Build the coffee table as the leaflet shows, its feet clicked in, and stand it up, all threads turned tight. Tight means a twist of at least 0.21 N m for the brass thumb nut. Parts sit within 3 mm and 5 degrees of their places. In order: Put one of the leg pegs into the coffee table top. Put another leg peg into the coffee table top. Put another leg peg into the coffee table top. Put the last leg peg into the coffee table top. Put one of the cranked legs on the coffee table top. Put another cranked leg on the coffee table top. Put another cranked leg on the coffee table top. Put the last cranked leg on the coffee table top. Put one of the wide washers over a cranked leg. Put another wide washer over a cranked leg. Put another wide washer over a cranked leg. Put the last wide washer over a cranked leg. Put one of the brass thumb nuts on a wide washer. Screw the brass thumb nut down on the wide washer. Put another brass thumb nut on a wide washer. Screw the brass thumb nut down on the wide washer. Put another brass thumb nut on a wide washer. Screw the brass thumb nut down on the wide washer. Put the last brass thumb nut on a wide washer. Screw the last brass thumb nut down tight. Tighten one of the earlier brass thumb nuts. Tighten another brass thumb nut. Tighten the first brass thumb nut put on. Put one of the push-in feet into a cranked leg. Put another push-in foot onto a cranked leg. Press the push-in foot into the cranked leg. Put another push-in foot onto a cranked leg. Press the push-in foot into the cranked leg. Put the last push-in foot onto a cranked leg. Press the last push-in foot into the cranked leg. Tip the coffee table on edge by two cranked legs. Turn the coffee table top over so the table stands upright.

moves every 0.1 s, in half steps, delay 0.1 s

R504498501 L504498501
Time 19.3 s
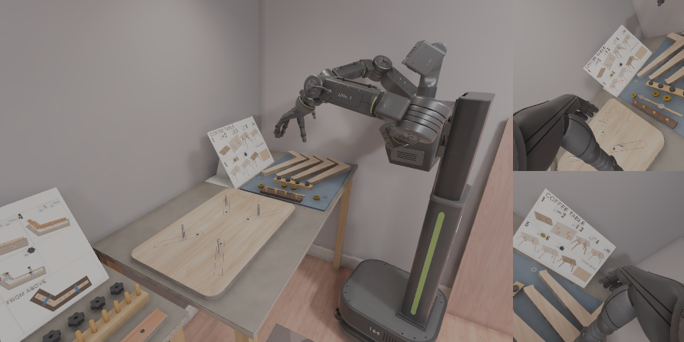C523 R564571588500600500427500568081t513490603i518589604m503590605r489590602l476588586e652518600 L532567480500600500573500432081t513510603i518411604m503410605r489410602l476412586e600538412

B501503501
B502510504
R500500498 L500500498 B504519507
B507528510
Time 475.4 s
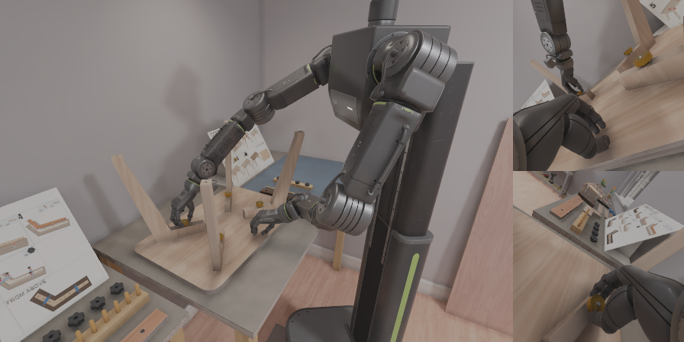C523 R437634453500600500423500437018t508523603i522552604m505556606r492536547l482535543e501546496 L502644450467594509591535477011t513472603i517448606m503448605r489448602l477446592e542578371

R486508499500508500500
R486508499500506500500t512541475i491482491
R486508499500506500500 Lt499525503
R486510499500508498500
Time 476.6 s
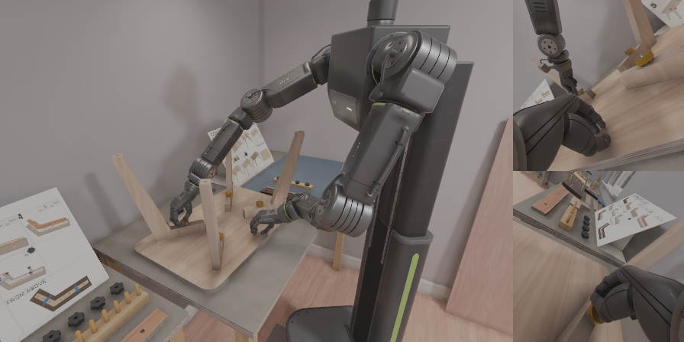C523 R436634451500600500414500448000t520545597i518549604m506551605r492536547l482535543e499544496 L502644450467594510591534477010t515471603i517448606m503448605r489448602l477446592e542578371

Rt499522483i495477489m497474485 Lt495528502
Rt499523483 Lt494527502
R493506503500500500500i495476488 Lt494527502
Rm497475484 Lt493527502
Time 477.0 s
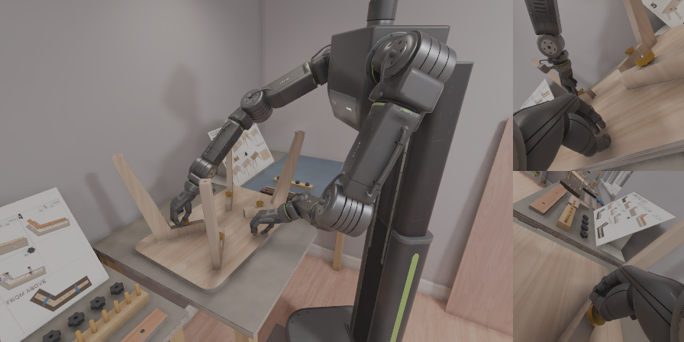C523 R436634451500600499414499449000t520546598i520549605m506548606r492536547l482535543e500544496 L502643450467594510591534477011t515471604i517448606m503448605r489448602l477446592e542578371

Rt500523482i495475488
Lt493527502
Rt500524481i495474487m497476484
R494506501500500500500 Lt493527501
Rt500523480
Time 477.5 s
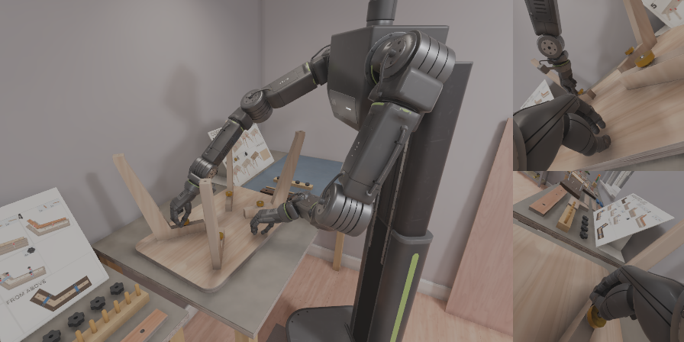C523 R435634451499600499414499449000t519546598i520549606m506546606r492536547l482535543e500544496 L502643451467594510591534477011t514472604i517448606m503448605r489448602l477446592e542578371

Ri495474487 Lt492526501
Ri495475488
Rt500521480
Rt499514486i496481492m498485489r500500501l500500501 Lt491526501
R494508507503502497500t496492499i499498499m500502497r500499503l501498502
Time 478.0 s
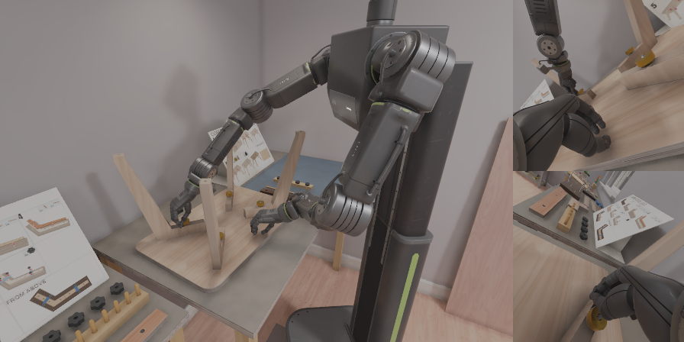C523 R435634450499600498414498449000t517547597i520550606m505543605r492536547l482535543e500545496 L502643451467594510591534477012t514472604i517448606m503448605r489448602l477446592e542578371

Rt496468506i499514502m501517500r500498507l500499504 Lt491525501
Rt497460509i499523504m501518500r500499505l500499506
Rt498467508i500520502m499520501l500499505 Lt490525501
R491516502t498469507i499509500m499510501r500500502
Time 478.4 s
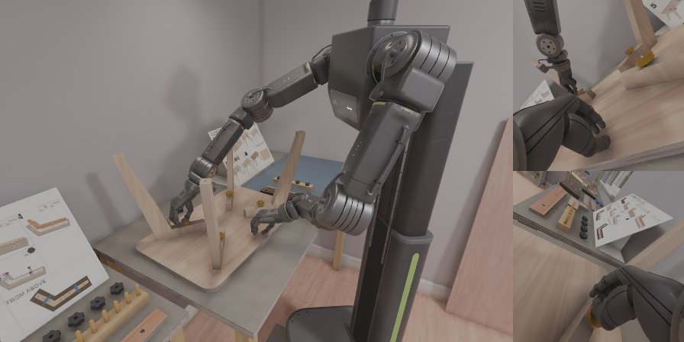C523 R436633451499600499414499449016t514532597i521561608m506559605r492534553l482533548e499544496 L503643451467594510591534477011t514471603i517448606m503448605r489448602l477446592e542578371

Rt498472506i499504499r500499502
Rt498471505m500499500r500500502
Rt498469504i500500499m500499500r500500501 L494524489
Rt499467503
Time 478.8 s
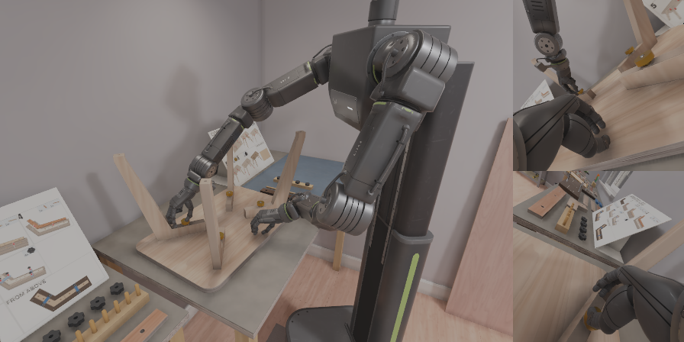C523 R435632451500600499414499449028t514526601i520567607m505566605r492534555l482532550e499543496 L503643451467594510591534477011t514472603i517448606m503448605r489448602l477446592e542578371

Rt499466502i500499499
Rt499465501 Lt489525502
Rt499464500
Rt499463499
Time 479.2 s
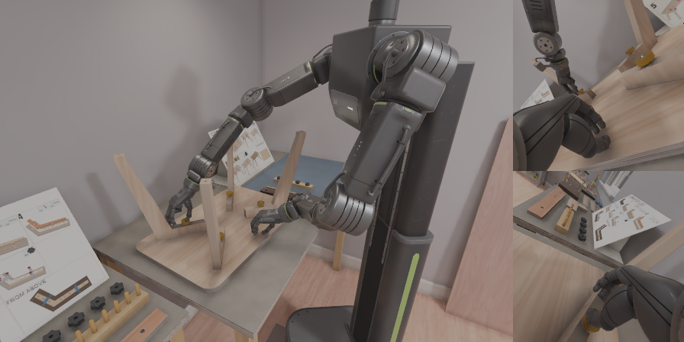C523 R435631450499600499414499449029t513525603i520566606m505566605r492534555l482532550e499543496 L503643451467594510591534477011t514472604i517448606m503448605r489448602l477446592e542578371

Rt499461498
R496528507t500459497 L492524488t489525500
R498518508502498498500t500458496
R498502510502496498500
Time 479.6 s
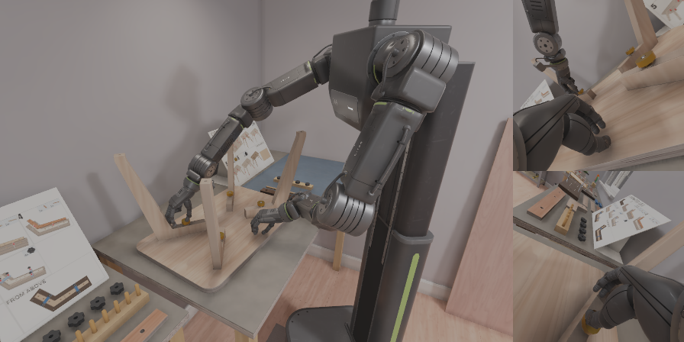C523 R435631450499600499414499449031t513522605i520566606m505566605r492534555l482532550e499543496 L503643451467594510591534477013t514473604i517448606m503448605r489448602l477446592e542578371

R501498515502484498500t500461496e500480549 L494522489t488523500
R503498523503470497500t500463496e500480547
R503498523503458497500t500489497e508494547 Lt488520500
R496502518502460498500t499518502
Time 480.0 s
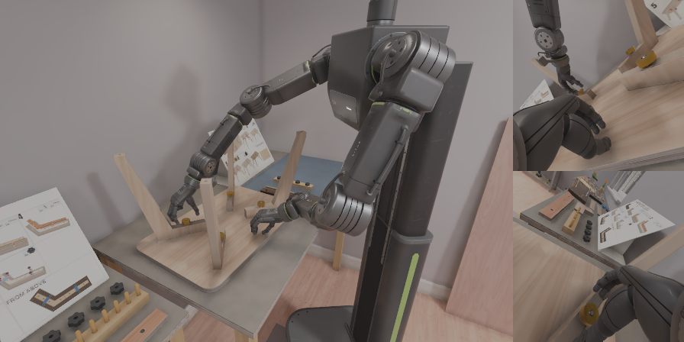C523 R437630454501600500420501440066t513488602i520566606m505566605r492534555l482532550e499541500 L502643451467594510591534477013t513474604i517448606m503448605r489448602l477446592e542578371

R492504507500472500500t499523503 Lt490520501
Rt499518501 L495522487
Lt490519502
L496524489
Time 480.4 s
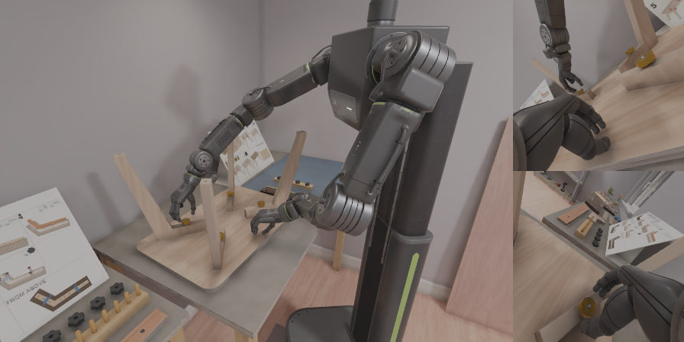C523 R437629455501600500430501429043t512510605i520566606m505566605r492534555l482532550e500544502 L502643451467594510591534477013t513474603i517448606m503448605r489448602l477446592e542578371

Lt490519502
Rt500501500
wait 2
R490510498 Lt491520501
R488510497 Lt492520501
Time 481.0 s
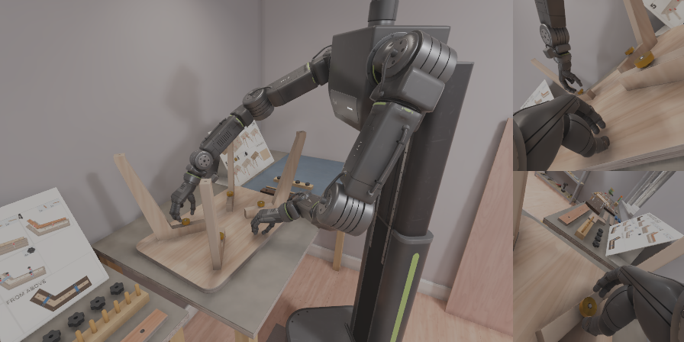C523 R437629455501600500430501428040t512513605i520566606m505566605r492534555l482532550e500544502 L503643451467594510591534477012t512472604i517448606m503448605r489448602l477446592e542578371

hold
hold
R490508500 Lt493520502
hold
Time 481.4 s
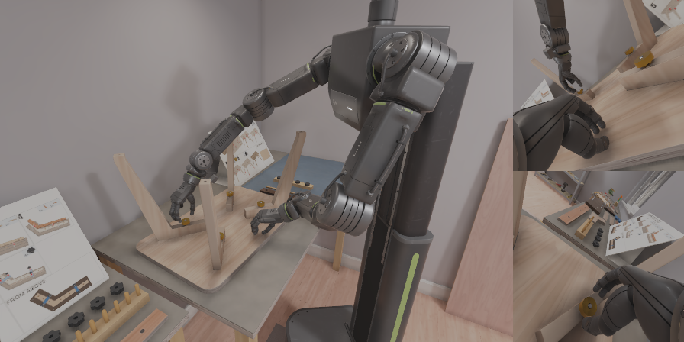C523 R437629455501600500430501428040t512513605i520566606m505566605r492534555l482532550e500544502 L503643451467594509591534477011t512472603i517448606m503448605r489448602l477446592e542578371

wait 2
R490508498e507500526 Lt494520502
Re514510530
Re520518531
R492508498e524524532 Lt495520503
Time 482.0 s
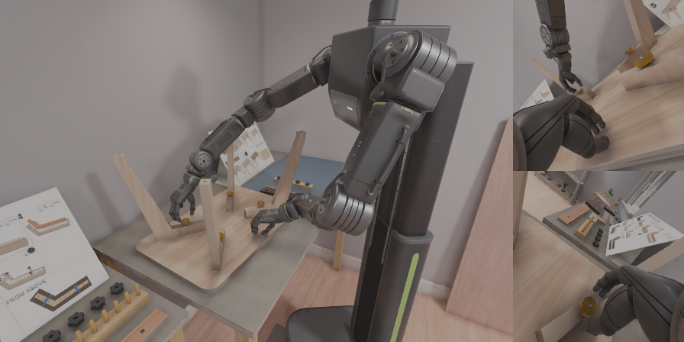C523 R437629455501600500430501428040t512513605i520566606m505566605r492534555l482532550e501545502 L503643451467594509591534477011t512472603i517448606m503448605r489448602l477446592e542578371

Re524526530
hold
hold
Lt496521502
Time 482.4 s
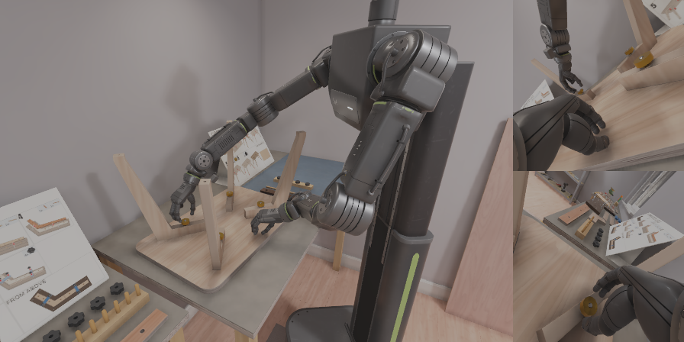C523 R437629455501600500430501428040t512513605i520566606m505566605r492534555l482532550e504550502 L503643451467594509591534477010t512471604i517448606m503448605r489448602l477446592e542578371

hold
L494524490t496522501
Lt497522501
L494522490
R490512498 L494522490
R490522498 Lt497522502
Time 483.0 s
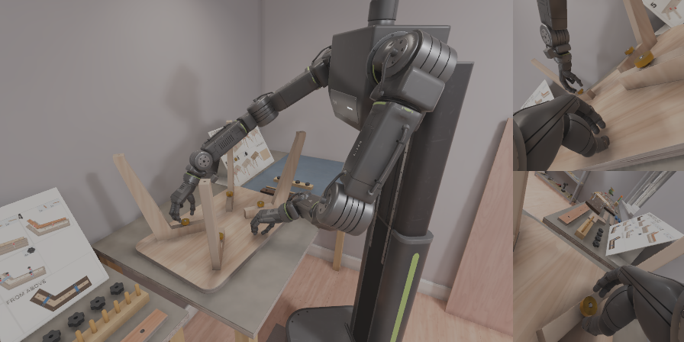C523 R437629455501600500430501428040t512513605i520566606m505566605r492534555l482532550e505550502 L502643451467594509591534477011t512472604i517448606m503448605r489448602l477446592e542578371

R489530496
R489536496 Lt497521502
R489534496
hold
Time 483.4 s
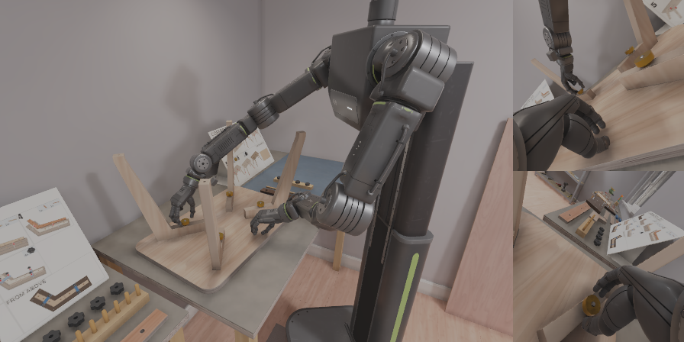C523 R437632455501600500430501428040t512513605i520566606m505566605r492534555l482532550e505552499 L502643450467594509591534477012t513472603i517448606m503448605r489448602l477446592e542578371

R490516498
L497524493
hold
hold
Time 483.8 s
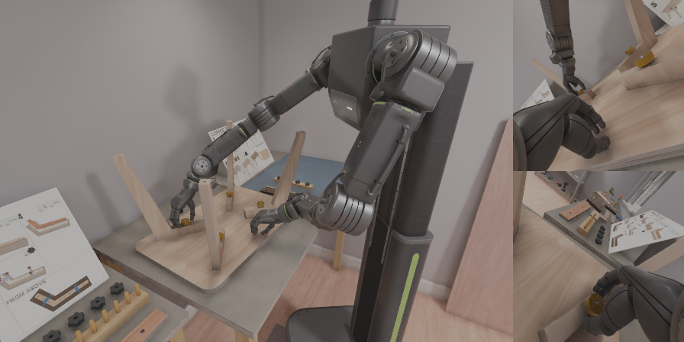C523 R436634455501600500430501428040t512513605i520566606m505566605r492534555l482532550e505553497 L502643450467594509591534477012t513472603i517448606m503448605r489448602l477446592e542578371

L496522491
Lt498521503
hold
R492508498
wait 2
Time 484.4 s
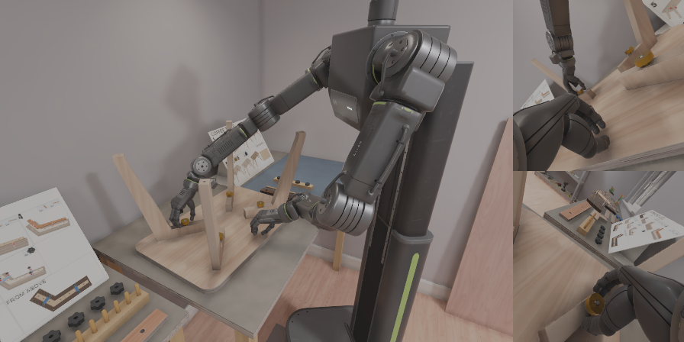C523 R436634455501600500430501428040t512513605i520566606m505566605r492534555l482532550e506553497 L502644450467594509591534477011t513472603i517448606m503448605r489448602l477446592e542578371

R490508500 Lt498522503
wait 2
Rt500502500i500497500m500497500
Rt500505500i500494500m500495500
Rm500495500
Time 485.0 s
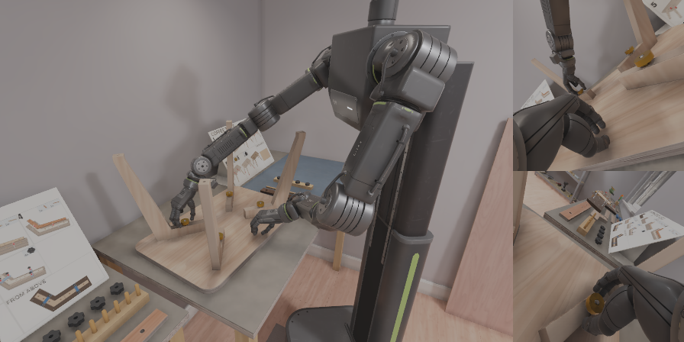C523 R437634455501600500430501428038t512514605i520565606m505564605r492534555l482532550e506553497 L502643450467594509591534477011t513471603i517448606m503448605r489448602l477446592e542578371

Rt500505500i500494500m500495500
Rt500504500i500494500m500495500
Rt500504500i500494500m500495500
Rt500504500i499498500m500499500
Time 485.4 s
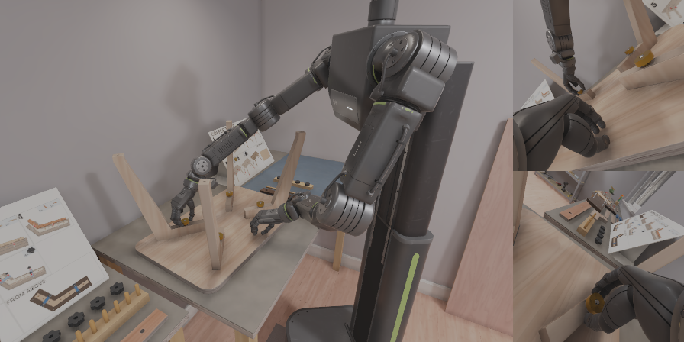C523 R437634455501600500430501428027t513519605i521558606m505559606r492534555l482532550e506553497 L502643450467594509591534477011t513471603i517448606m503448605r489448602l477446592e542578371

Rt500505500
Rt501515496i498490497m500491497
Rt503531487i498480493m499482492r500500498l501501498
Rt506543475i496473488m499475487
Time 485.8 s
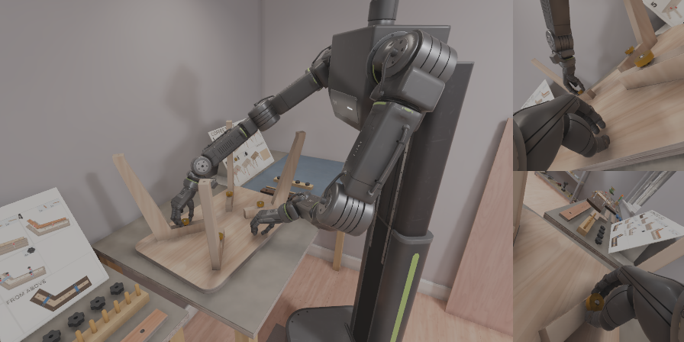C523 R437634455500600500430501428023t512522605i520557606m505558606r492534555l482532550e506553497 L502643450467594509591534477011t513471603i517448606m503448605r489448602l477446592e542578371

Rm499477488r500500497
Rt508542475i494473488m500476488l500500498
Rr500500498 Lt498521503
Rr500500498l500500498
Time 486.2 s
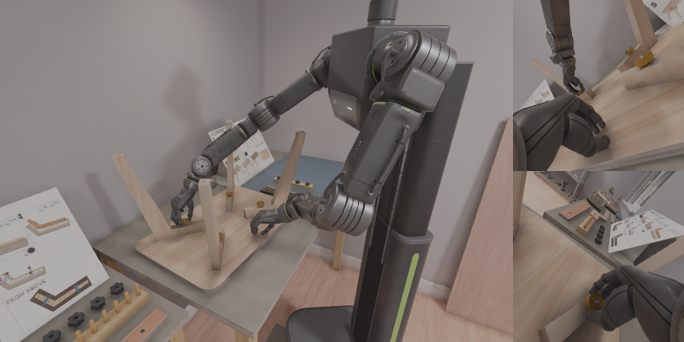C523 R436634455501600500430501428019t511524604i521556606m503556605r492534552l482533547e506553497 L502643450467594509591534477011t513471603i517448606m503448605r489448602l477446592e542578371

Rt508539479i495475490m501479490r500500498l500500498
Rt509542475i495473488m501477488r500500498
R490508498500504500500t509542474r500500498l500501498 Lt497522503
R490508498500510500500i494473487r500501498
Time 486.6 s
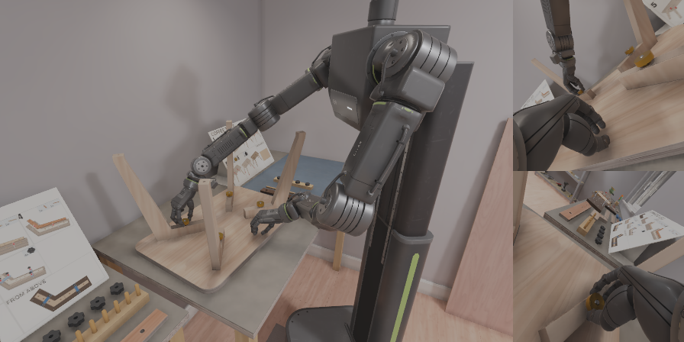C523 R436634455500600500430501429019t512524604i523555606m502555605r492534549l482534545e506553497 L502643450467594509591534477010t513471604i517448606m503448605r489448602l477446592e542578371

R493508496500514500500
R493508496500516500500 Lt498523502
R493508496500516500500 L495524493
R490508498500516500500r499501499l500501499 Lt498524501
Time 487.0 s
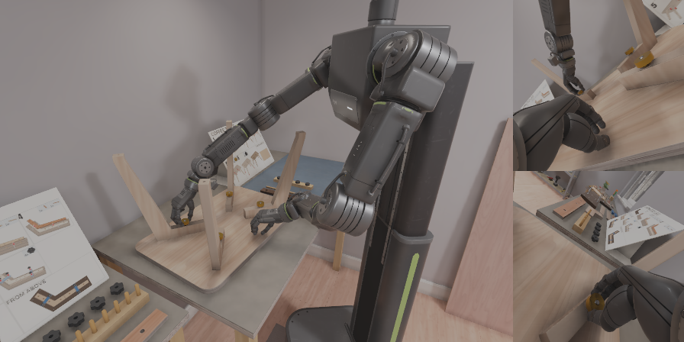C523 R437634455500600500425500434019t509524604i520556606m503556605r492535548l482534544e505553498 L502643450467594509591534477010t513471605i517448606m503448605r489448602l477446592e542578371

R490508498500516500500 L495522493
R490508498500518500500 Lt498524501
R492506498500518500500
R492506498500518498500 Lt499524501
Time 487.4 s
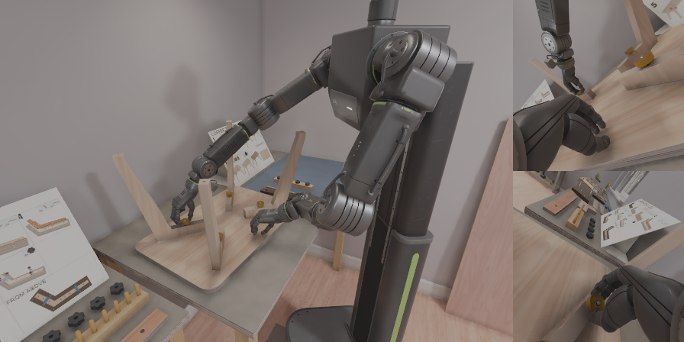C523 R437634454500600500419500442019t507523604i520555605m503556605r491536547l482535543e505552500 L502643450467594509591534477011t513472604i517448606m503448605r489448602l477446592e542578371

R492506498500516498500t514542474i496474488
R492506498500512500500 L497522493
R492506498500508500500 Lt498523502
R492506498500508500500t516543474
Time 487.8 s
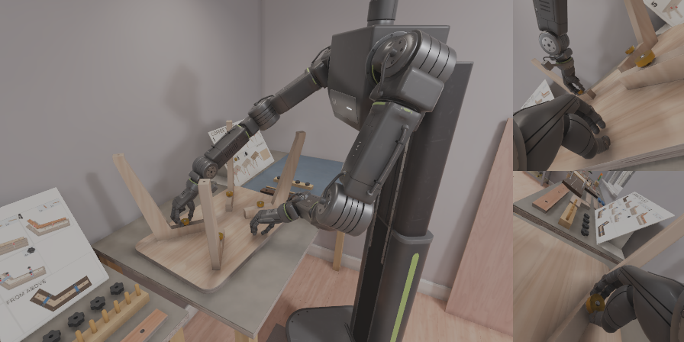C523 R437634454500600500414500448019t506523604i521554605m504556605r491536547l482535543e506553500 L502643450467594509591534477012t513473603i517448606m503448605r489448602l477446592e542578371

L499522494t498522502
R492506498500506498500
R492506498500506498500
R492506498500508498500t517543473i495474488 Lt498522503
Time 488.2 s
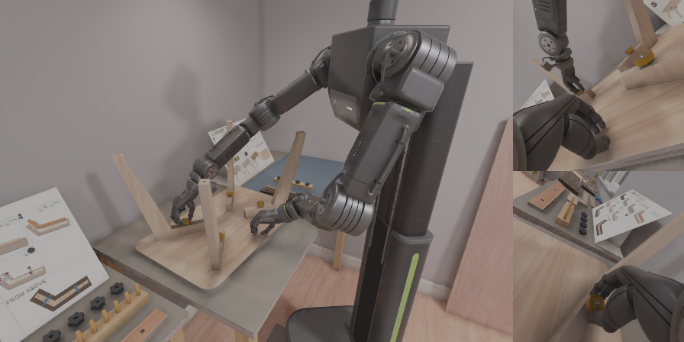C523 R436634454500600500413500451019t506523604i522553605m504556605r491536547l482535543e506553500 L502644450467594509591534477012t513472603i517448606m503448605r489448602l477446592e542578371

R494506499500508500500
R494506499500508500500 L497522493
Rt518544472
R492506500500508498500t513543473
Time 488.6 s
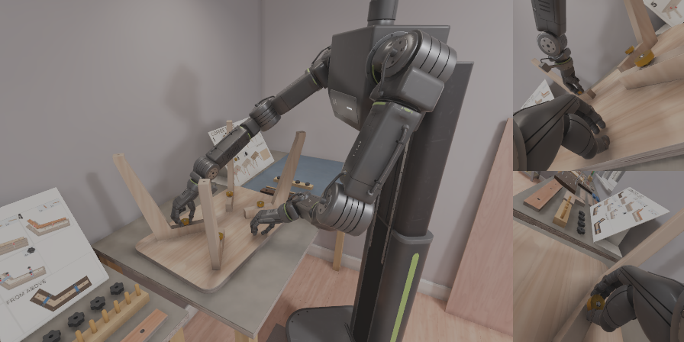C523 R437634454500600500411500454018t514524604i519553606m503556605r491536547l482535543e507554501 L502644450467594509591534477011t513472603i517448606m503448605r489448602l477446592e542578371

R492506500500510498500t508541474m501476487
R492506500500512498500
R492506500500514500500
R492506500500512500500
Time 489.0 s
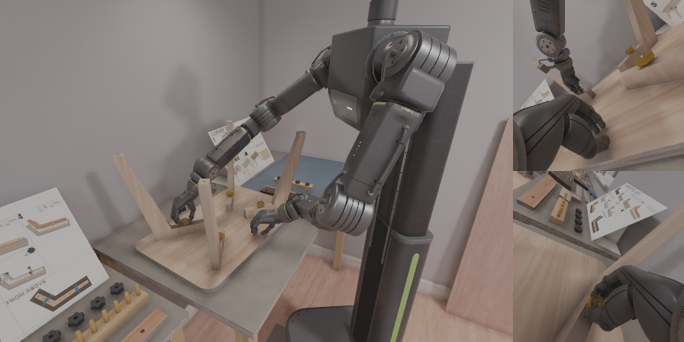C523 R437634454500600500409500458018t516524604i519553605m503556605r491536547l482535543e507554500 L502644450467594509591534477011t513472603i517448606m503448605r489448602l477446592e542578371

R494506501500510500500t506542474i497476488 Lt497522504
R494506499500498500500
Rt505541475 Lt498522503
hold
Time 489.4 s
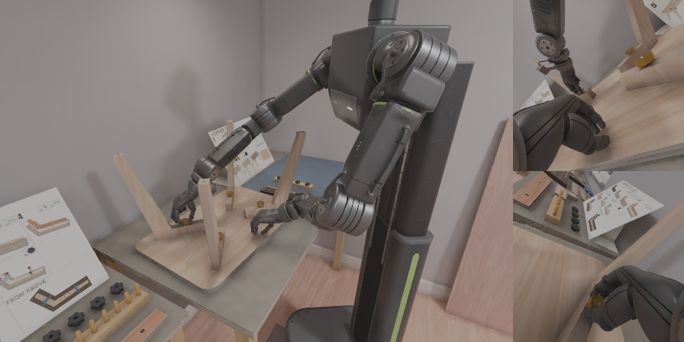C523 R437634454500600499408499460017t516524604i520552605m503556605r491536547l482535543e508555500 L502643450467594509591534477010t513471605i517448606m503448605r489448602l477446592e542578371

hold
R492506498500500498500 Lt498523502
Rt502526490i497486495m501486494 L496524491
Rt500503500i500499500m500498500
